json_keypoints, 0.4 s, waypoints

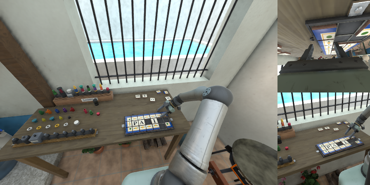R 523 -134 37, 2 69 -72, -100 3 0, 66. Camera 18 138 703, 77 -11 -63, -14 -99 0
{"arm": {"points": [521.2, -217.3, 123.8, 566.3, -135.3, 37.2, 480.4, -133.0, 37.4]}}

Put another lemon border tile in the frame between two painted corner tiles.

{"arm": {"points": [599.3, -232.4, 148.0, 674.8, -185.5, 56.7, 599.9, -143.4, 56.8]}}
